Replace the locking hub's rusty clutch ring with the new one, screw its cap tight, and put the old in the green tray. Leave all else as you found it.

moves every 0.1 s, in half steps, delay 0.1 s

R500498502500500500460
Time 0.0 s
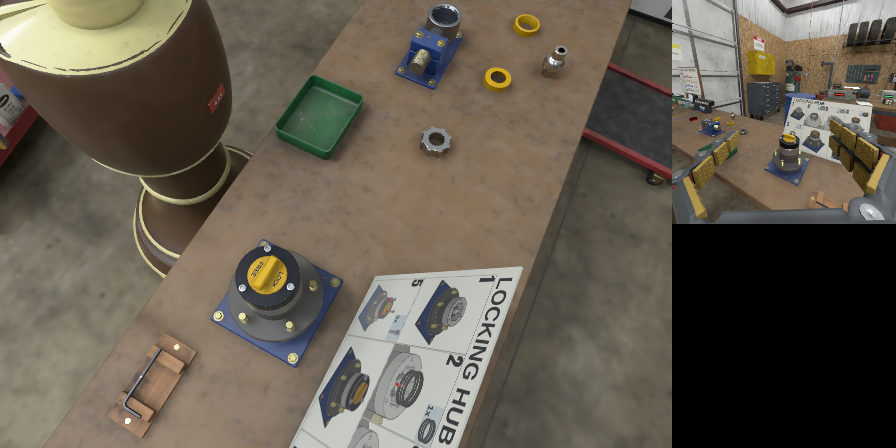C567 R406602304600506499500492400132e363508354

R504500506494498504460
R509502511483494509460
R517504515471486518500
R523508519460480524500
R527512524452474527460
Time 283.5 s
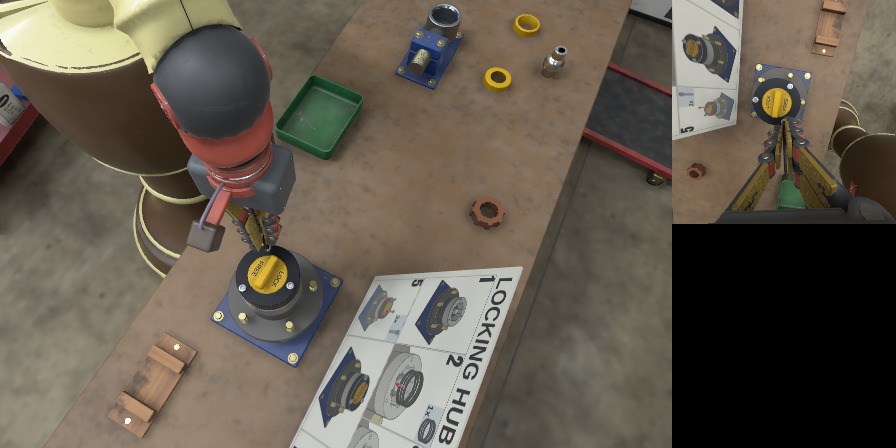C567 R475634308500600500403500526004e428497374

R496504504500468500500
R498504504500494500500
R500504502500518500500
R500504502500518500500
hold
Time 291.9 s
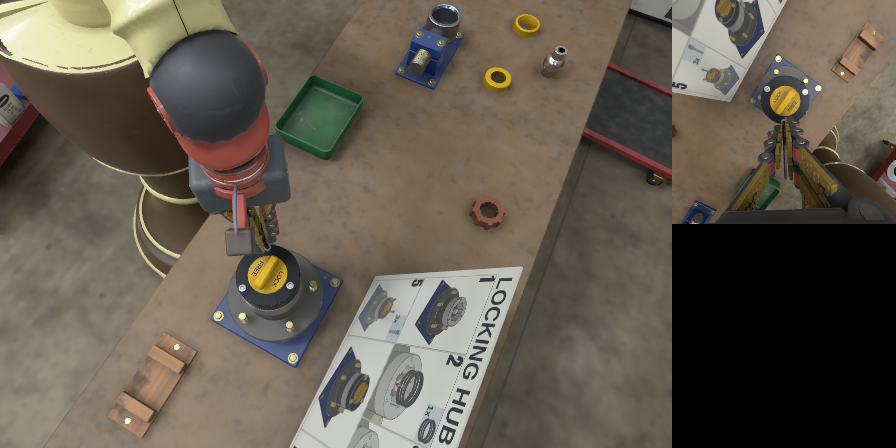C567 R475635308501600500401501485004e428497374

R502496502500550500500
R504496502500578498500
R504496500500598498500
R504496500500612498500
R504496498500618498500
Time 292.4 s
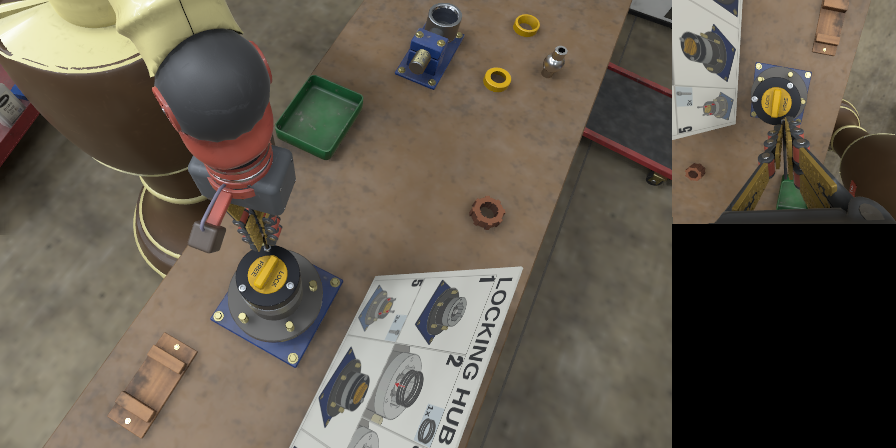C567 R475635308501600500407501537004e428497374

R502496498500620500500
R502496498500620500500
R500496498500620498500
R498496498498620498500
R496496498500620498500
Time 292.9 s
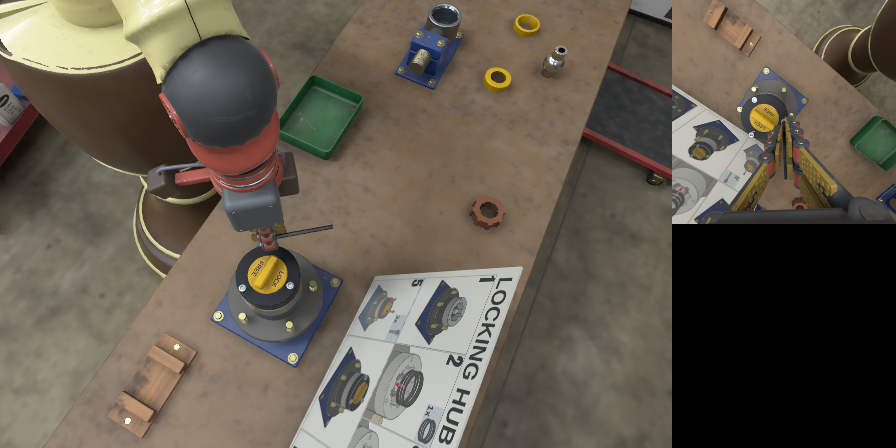C567 R477635307500600500490500600004e429498373

R496496498500620498500
R494496498500622498500
R494496500500622500500
R492496501502620500500
R492498501502620498500
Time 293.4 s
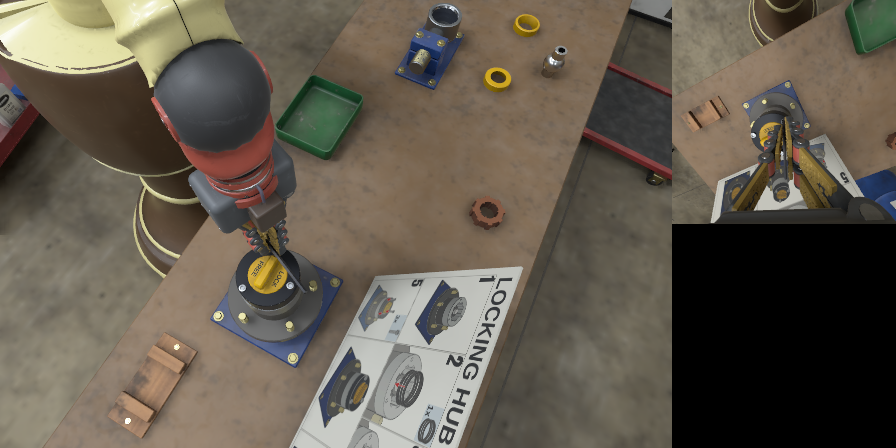C567 R476635306501600499585500553004e428498373

R492498503500622498500
R492498505500622498500
R494496508500620500500
R494496508502620500500
R495496510502620498500
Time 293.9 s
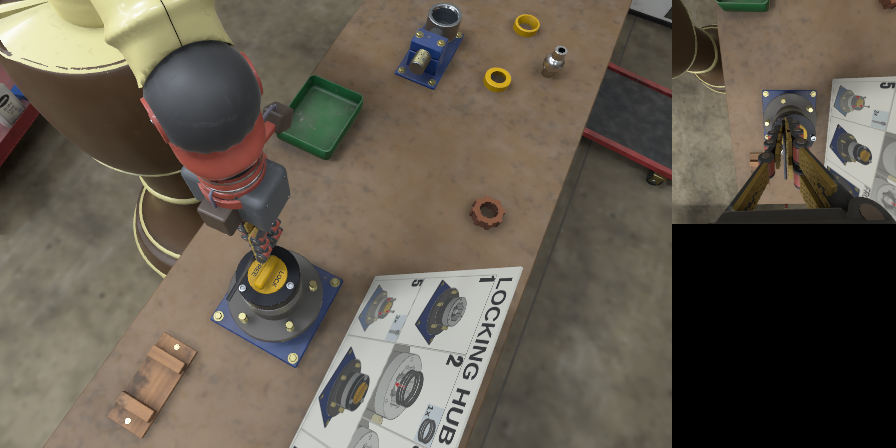C567 R474635306501600499585499448004e427498373

R495496510500620498500
R497496510500620498500
R499496510502618498500
R501496508502600498500
R501496508502574500500
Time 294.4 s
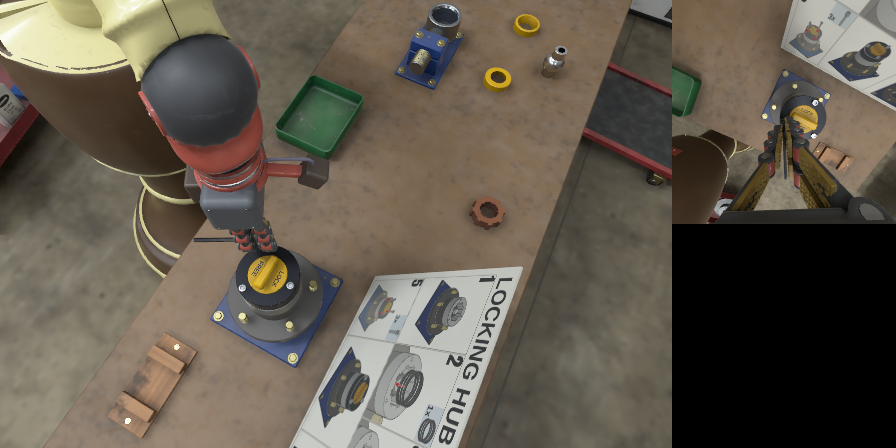C567 R473635307501600499492499400004e427497374

R500490506500536500500
R500484504500500500500
R498484502500462500500
R498490498500432500500
R498496496500408500500
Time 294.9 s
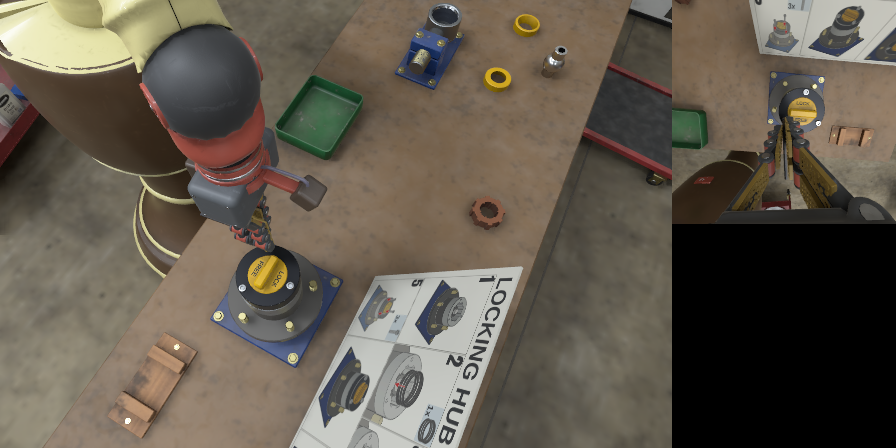C567 R473633308500600500471500404004e427496375

R500496494500396500500
R500496496500392500500
R502496498500390502500
R502496500498390502500
R502496500498390502500
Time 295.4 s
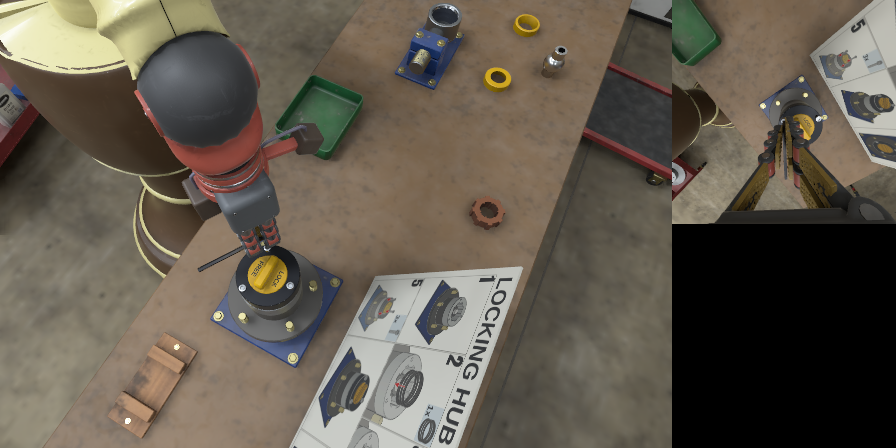C567 R474633306501600500559500419004e427497374

R502496500500390500500
R504498500500390500500
R504498500500390502500
R506496502500388502500
R506494504500388502500
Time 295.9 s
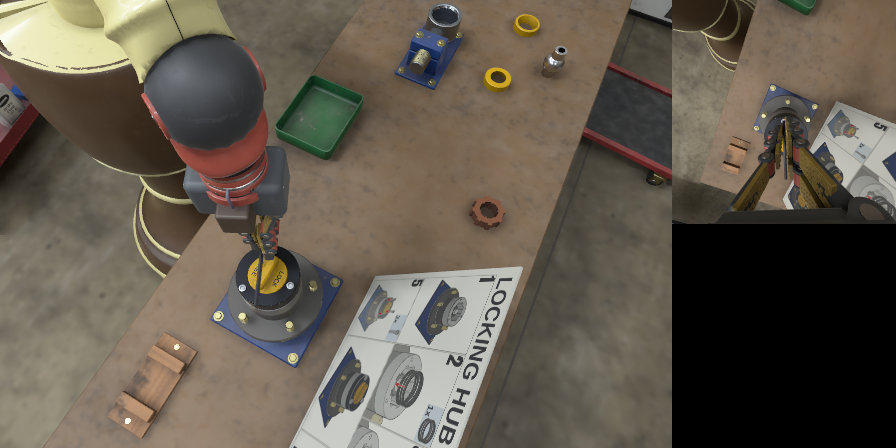C567 R475633305500600500600500507004e428497373

R504496506498390500500
R502496506498390500500
R501496508500390500500
R501496508500390502500
R499496508500390502500
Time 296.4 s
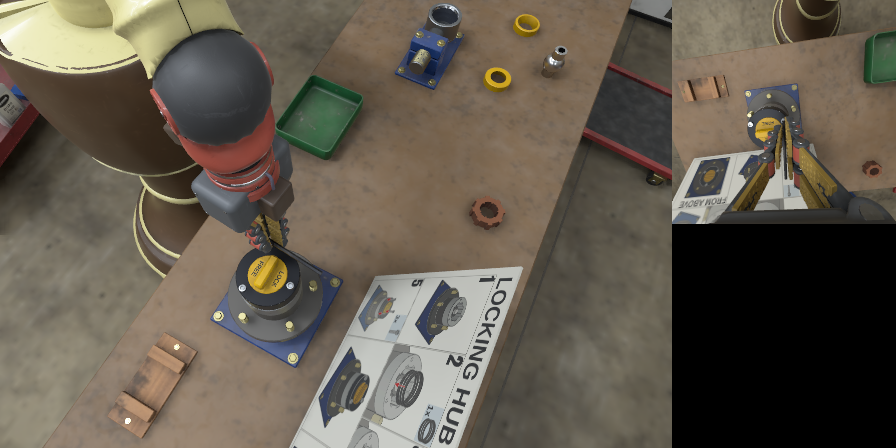C567 R476633306501600500546500589004e428497374

R499496508500390502500
R497496508500390500500
R497496508498388500500
R495496508498388500500
R495496508500390502500
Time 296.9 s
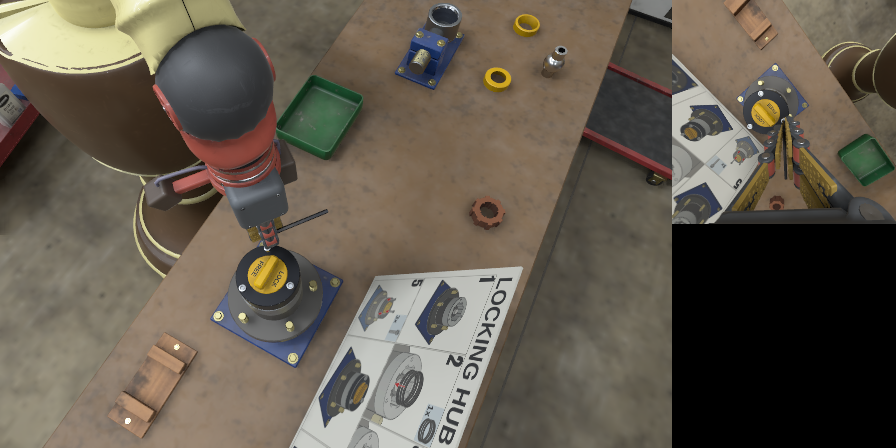C567 R476633308501600500449500586004e428497375

R494498506500392502500
R494498504500398500500
R494498504500406500500
R496496504498428500500
R496498504498450500500
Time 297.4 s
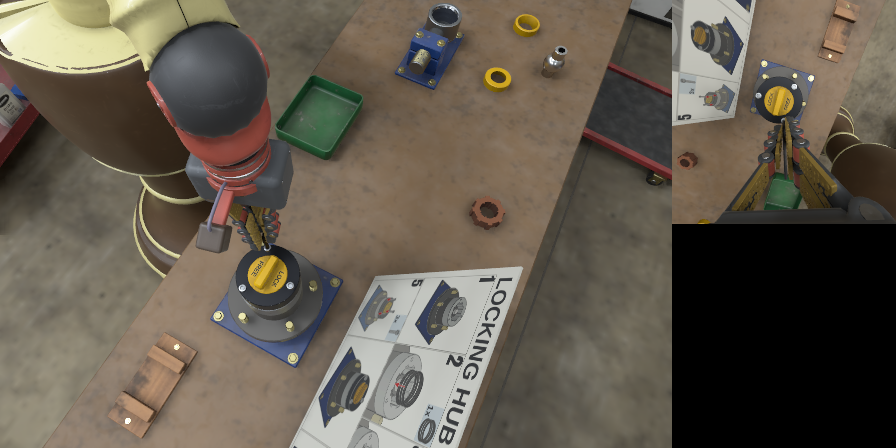C567 R475633308501600500400501508004e427496375

R498500504500474500500
R498504502
R498506502
R498506502
hold
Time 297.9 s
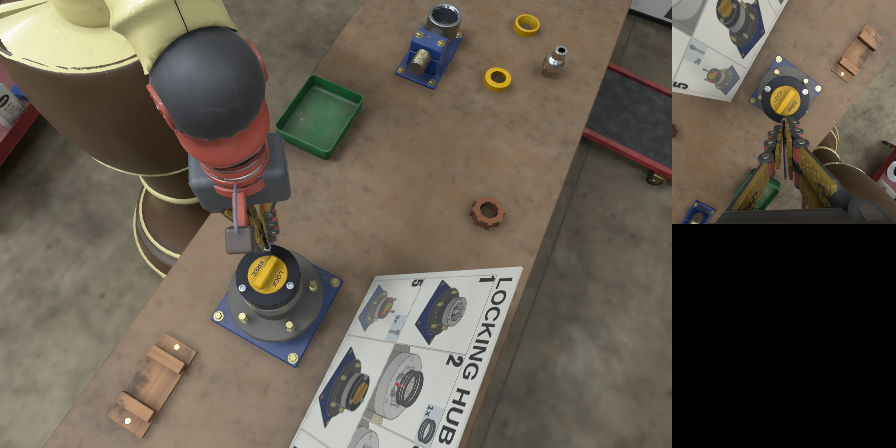C567 R475634308501600500401501484004e427497374

hold
hold
hold
R500498502500524500500
R502496502500552500500
R504496502500578500500
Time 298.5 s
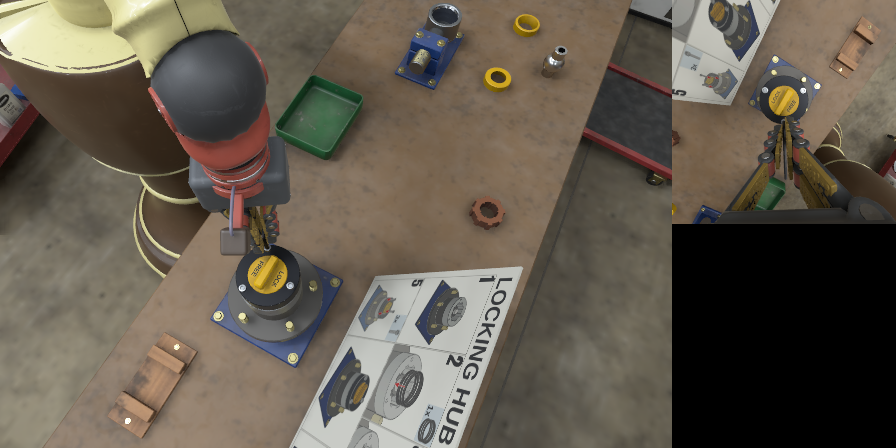C567 R475635308501600500400501496004e428497374

R504496502500598498500
R504496500500612498500
R504496498500618498500
R502496498500620500500
R502496498500620500500
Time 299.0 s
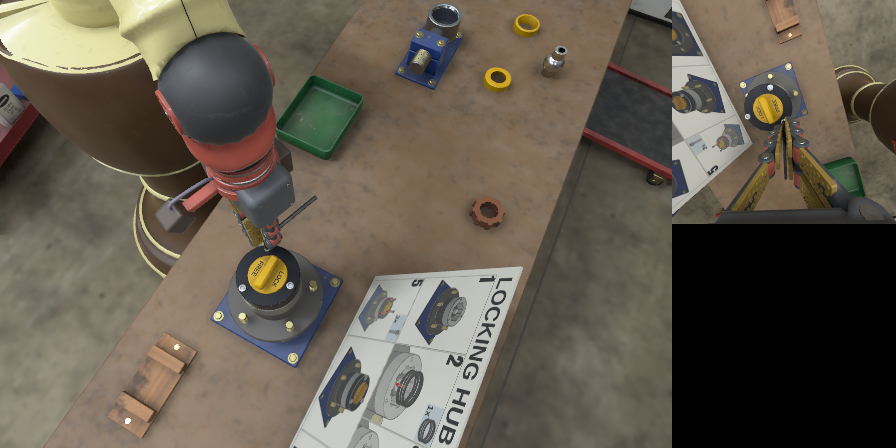C567 R476635308501600500439500580004e428497374

R500496496500620498500
R498496496500620498500
R496496498500620498500
R496496498500620500500
R494498500500622500500
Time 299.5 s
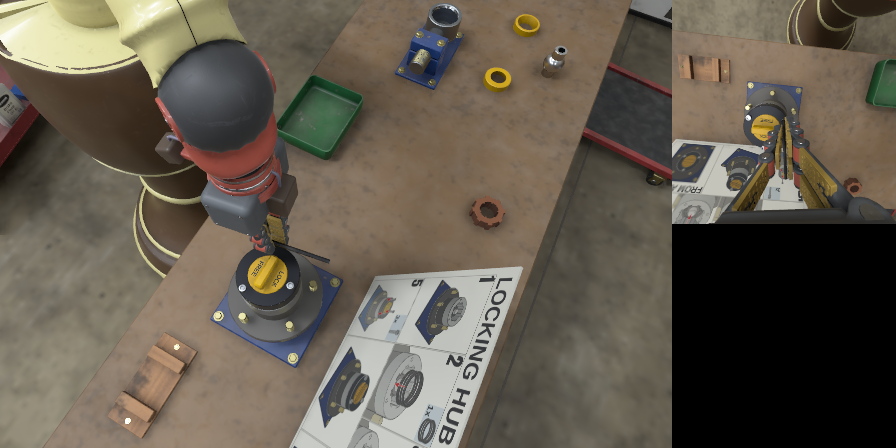C567 R476635306501600500544500590004e429498373

R494498500500622498500
R492498501500620498500
R492498501500620498500
R492498503502622500500
R494498506502622500500
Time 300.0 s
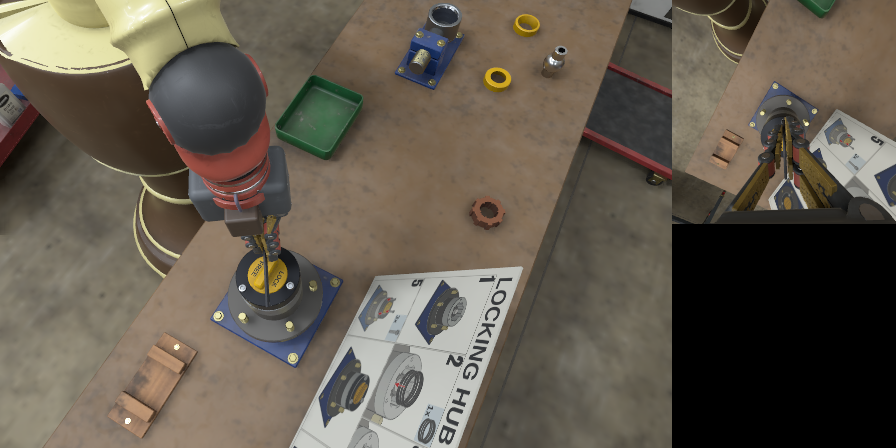C567 R475635305501600499600499501004e428498373

R494498508500620500500
R494498508500620498500
R495498510500620498500
R497498510500620498500
R499498510500620498500
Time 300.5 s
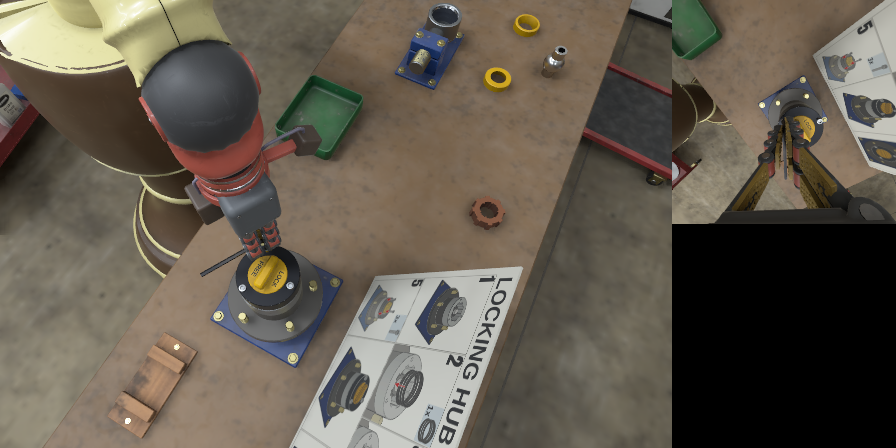C567 R473635306501600499545499411004e427497373

R499498510502618498500
R501498508502600498500
R501496508502574498500
R500490506500536498500
R500484504500500500500
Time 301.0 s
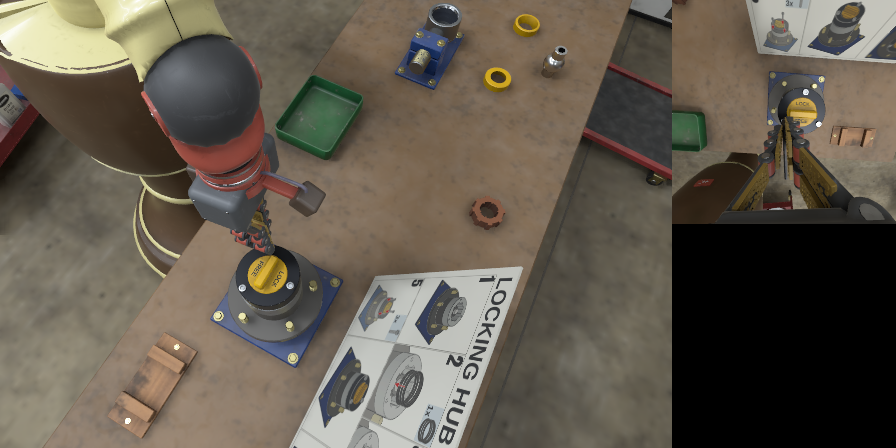C567 R473635308501600500461500408004e427497374

R500484502500460500500
R498490500500430500500
R498496496500410500500
R498496494500398502500
R500496496498392502500
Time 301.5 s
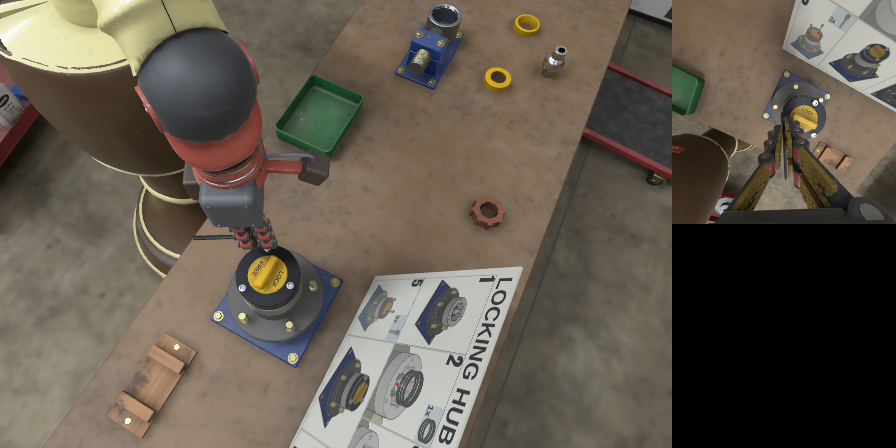C567 R473633307501600500513500401004e427497374

R502496498498390500500
R502496500500390500500
R502496498500390502500
R504496498500390502500
R504498500500390502500
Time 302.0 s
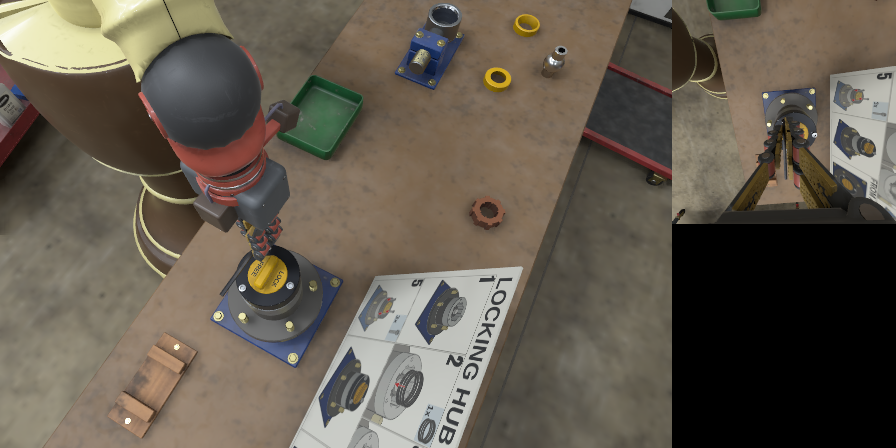C567 R474633306500600500591500458004e427497373

R504496502500390500500
R504496504498388500500
R504496504498388500500
R504496506500390502500
R504496506500390502500
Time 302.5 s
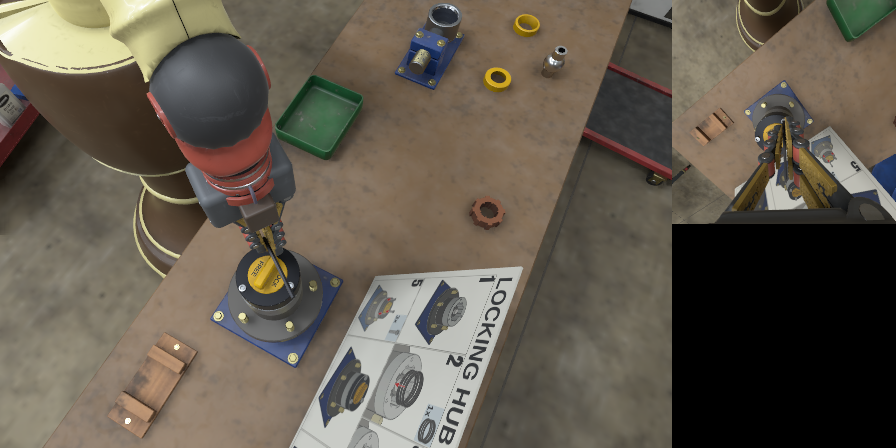C567 R476633306501600500583500555004e428497373

R504496506500390502500
R501496508500390500500
R499496508500390500500
R497496508498390500500
R497496508498390500500
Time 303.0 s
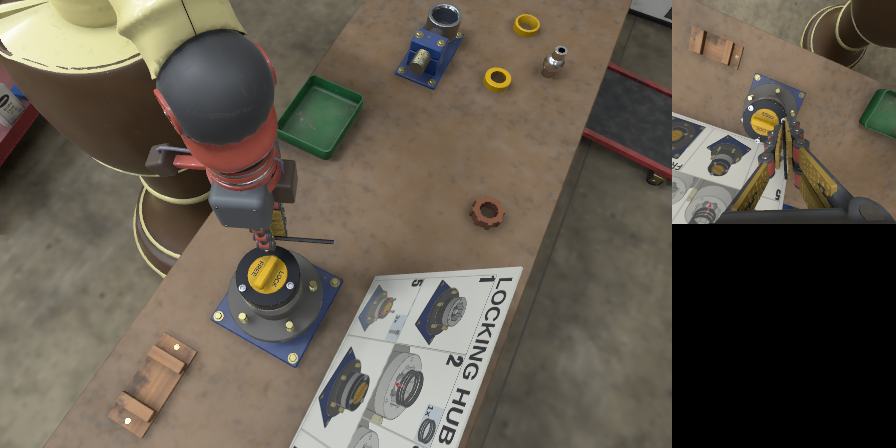C567 R476633307501600500497500600004e428497374

R497496510500390502500
R497498508500388502500
R496498506500388502500
R494496506500392500500
R494496506498398500500
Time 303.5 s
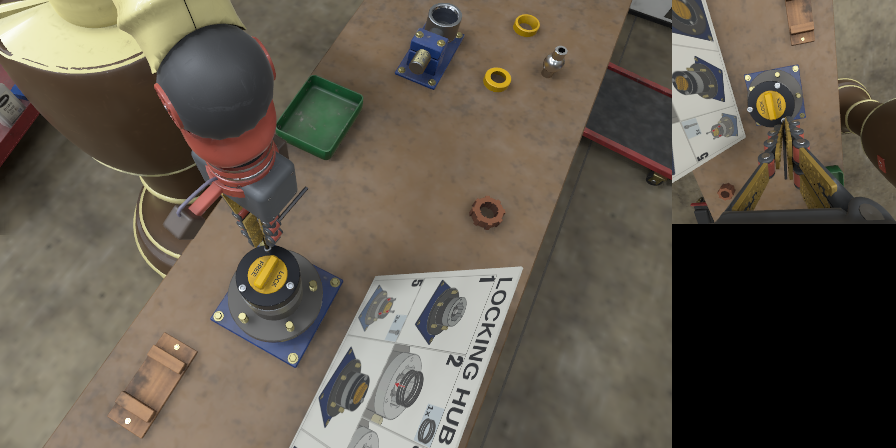C567 R476633308500600500413500550004e428497374

R494496504498406500500
R494498504500428500500
R496498502500450500500
R498502502500474500500
R498504504
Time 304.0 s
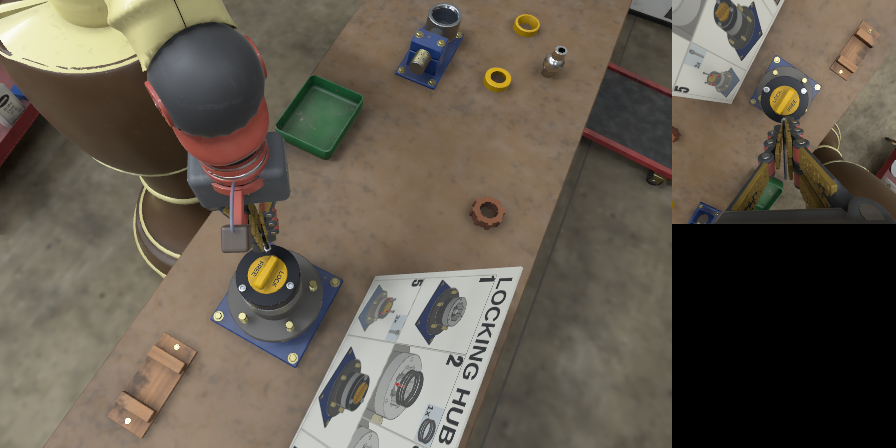C567 R475633308501600500401501485004e427496375

R498504504
R500504504
hold
hold
hold
R500498502500524500500
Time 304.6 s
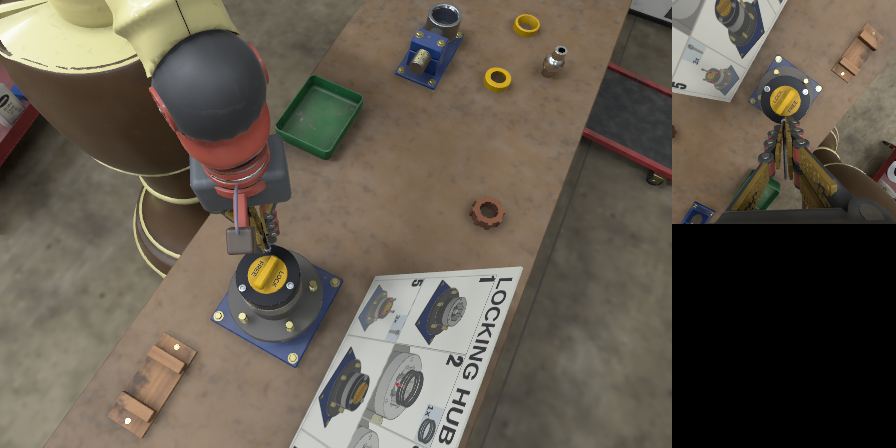C567 R475635308501600500401500485004e428497374

R502496502500552500500
R504496502500578498500
R504496500500598498500
R504496500500612498500
R504496498500618498500
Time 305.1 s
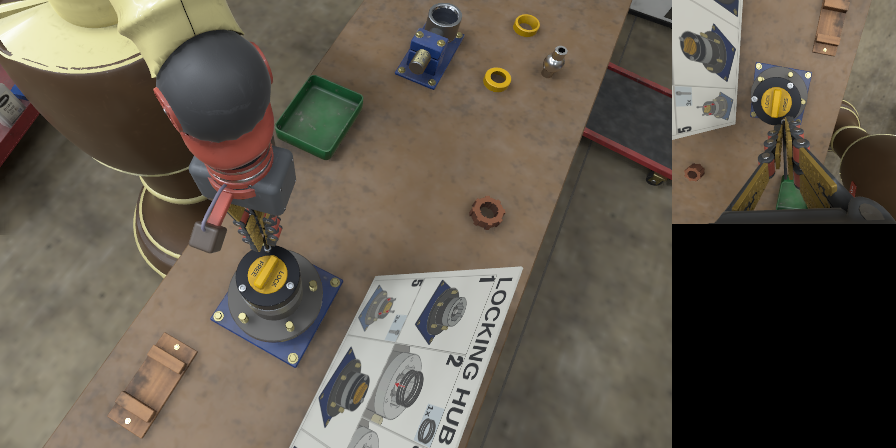C567 R475635308500600500407500537004e428497374

R502496498500618498500
R502496498500620498500
R500496496500620498500
R498496496500620498500
R496496498500620498500
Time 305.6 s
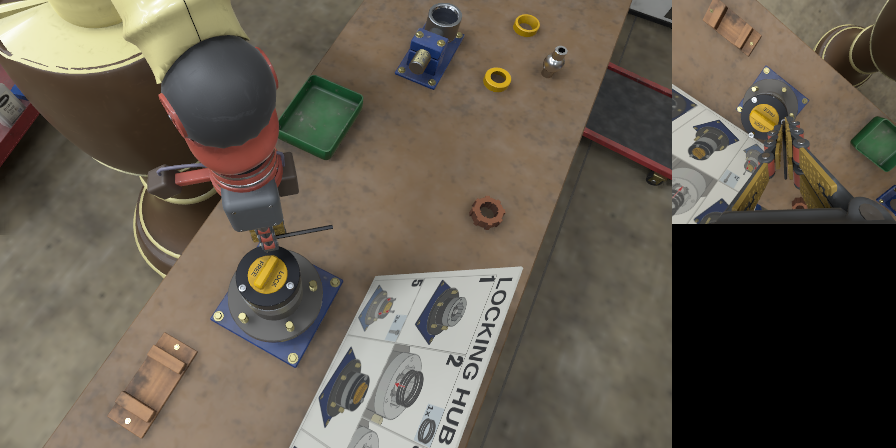C567 R476635307500600500490500599004e429498373

R496496498500622498500
R494496498500622498500
R494496500500620500500
R494496502500620500500
R492496501500622498500
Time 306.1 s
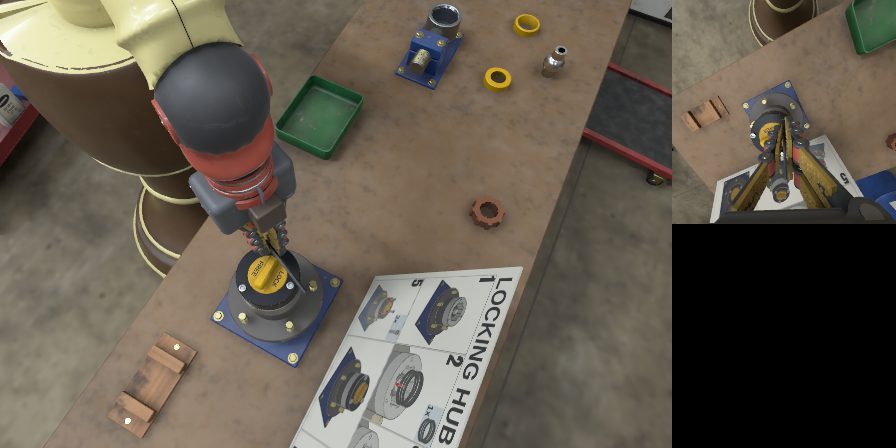C567 R476635306501600499585500553004e428498373

R492498503500622498500
R492498505502620498500
R494498506502620498500
R494498508500620498500
R495498510500620500500
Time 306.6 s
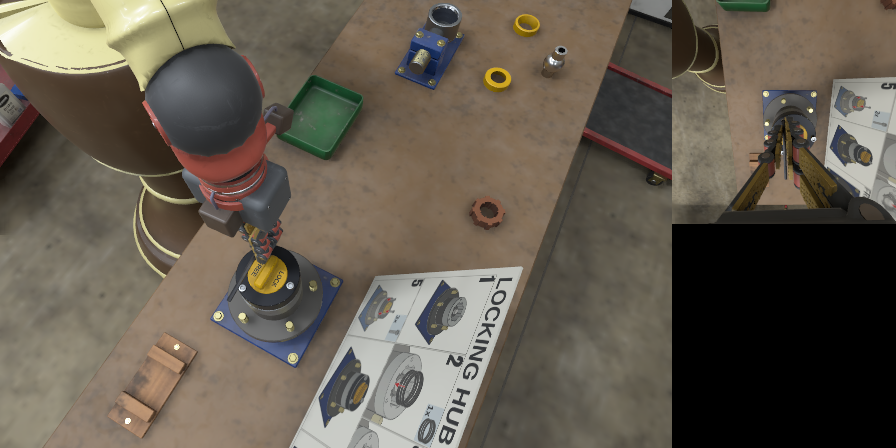C567 R474635305501600500585499448004e428498373

R497498510500620500500
R497498510502622498500
R499496510502618496500
R499496508500598498500
R501496508500574500500
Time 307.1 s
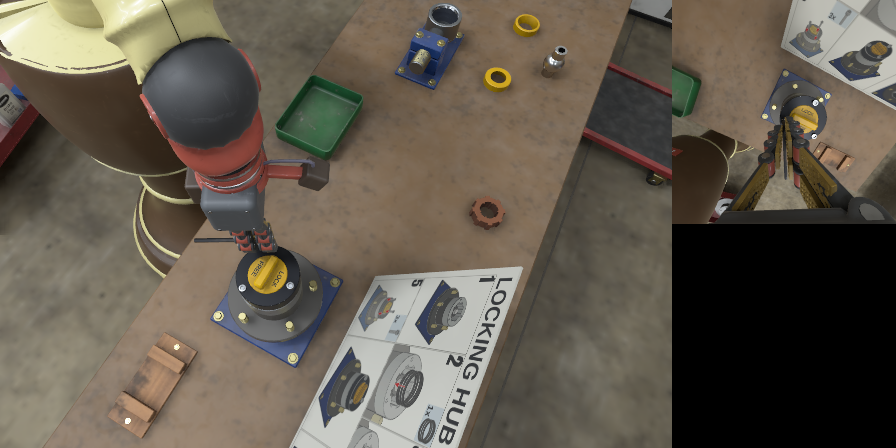C567 R473635307501600500492500400004e427497374

R502490506
R500484504500500498500
R498484500500462498500
R498490498500432500500
R498496496500408502500
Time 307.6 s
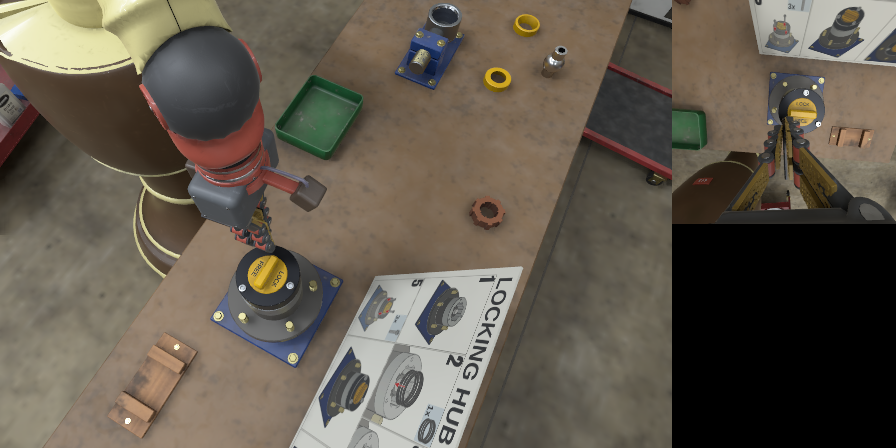C567 R474633308501600499471500404004e426496375

R500496496500396502500
R500496496500392502500
R500496498500390500500
R502496498500390500500
R502496498500390500500
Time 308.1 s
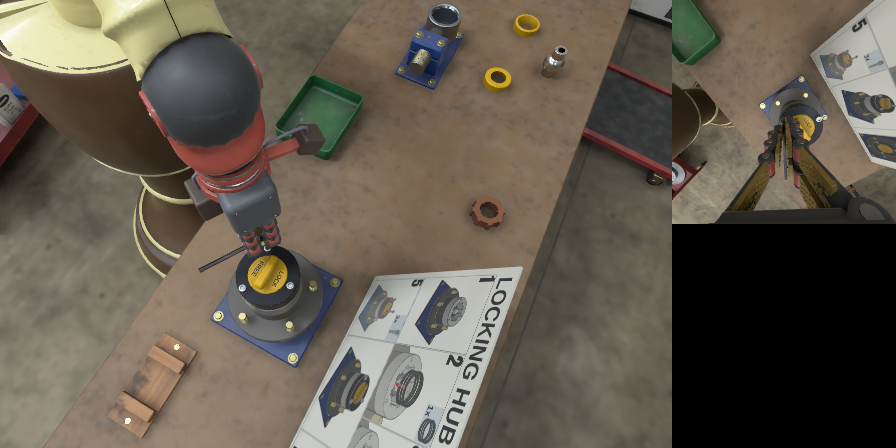C567 R474633306500600500559500419004e427497374

R504496500498390502500
R504496502498390502500
R506496502500390502500
R504496502500390502500
R504496504500390500500
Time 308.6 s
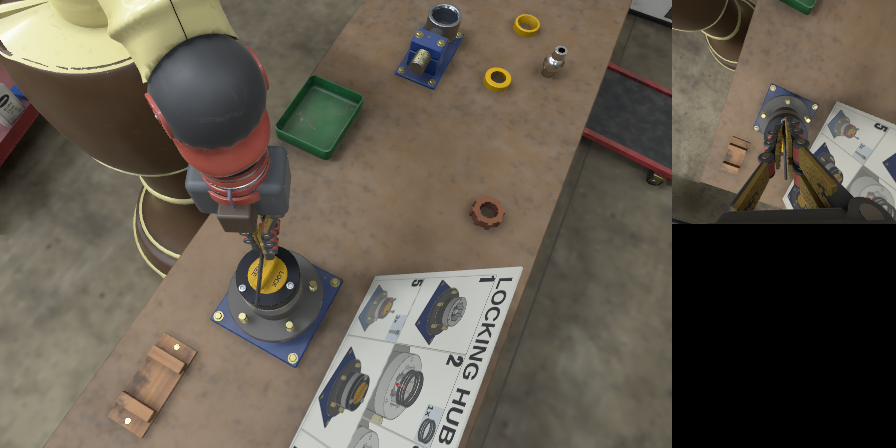C567 R475633306500600500600500507004e428497373

R504496506500388500500
R502496506500388500500
R502496506498390502500
R501496508498390502500
R501496510500390502500
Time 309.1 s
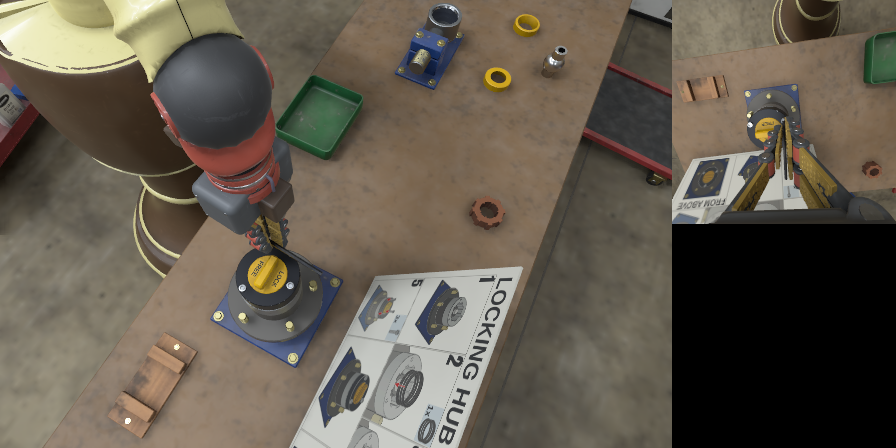C567 R476633306501600500546500589004e428497373

R499496508500390500500
R497496508500390500500
R495496508500390500500
R495496508498390502500
R496498506498390502500
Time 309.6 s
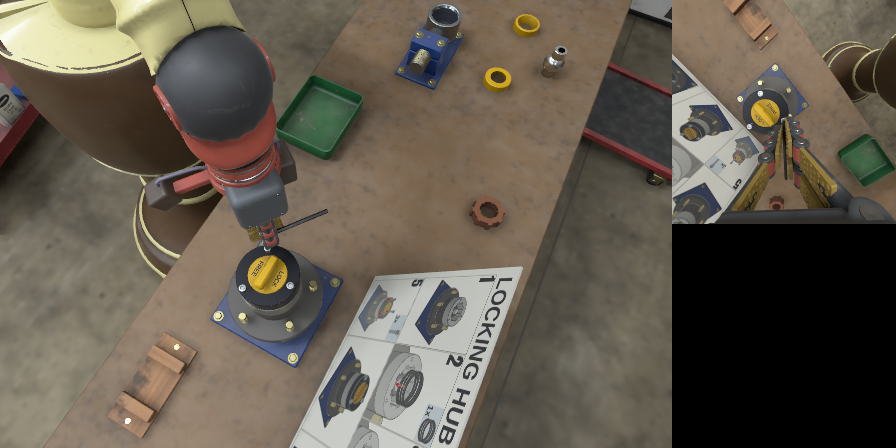C567 R476633308501600500449500586004e428497374

R496498506500390502500
R494496506500396500500
R494496504500406500500
R494498504500428500500
R496500504500450500500
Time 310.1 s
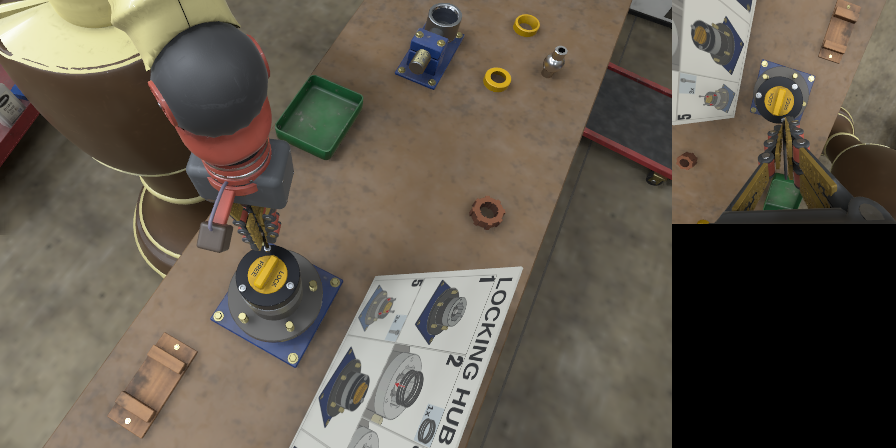C567 R475633308501600500400501507004e427496375

R498502502500474500500
R498502502
R498504502
R500504504
R500502504
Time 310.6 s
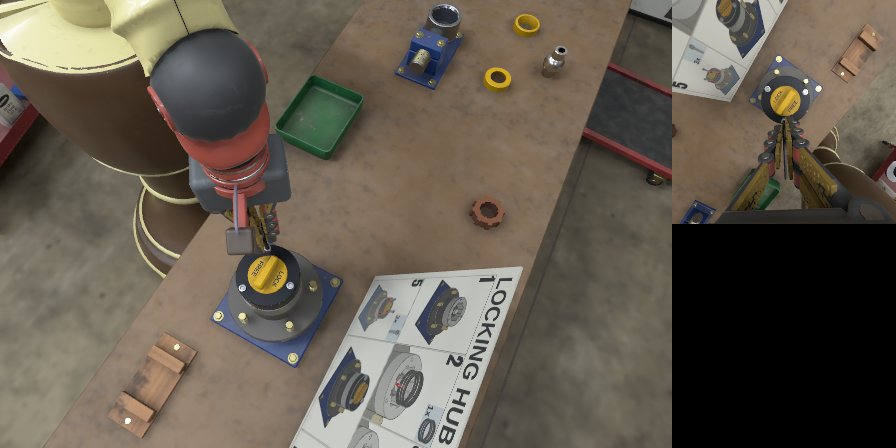C567 R475635308501600500401501484004e427497374

hold
hold
R500498502500524500500
R502496502500552500500
R504496502500578498500
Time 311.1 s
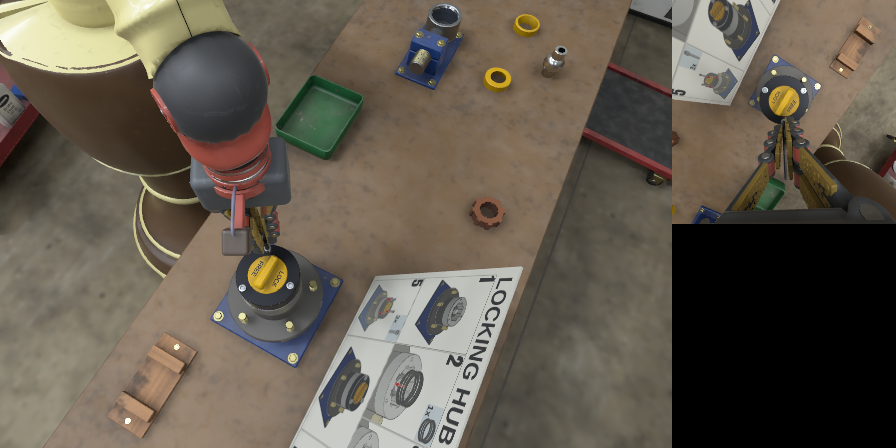C567 R475635308500600500400500496004e428497374

R504496502500598498500
R504496500500612498500
R504496498500618498500
R502496498500620498500
R502496498500620498500
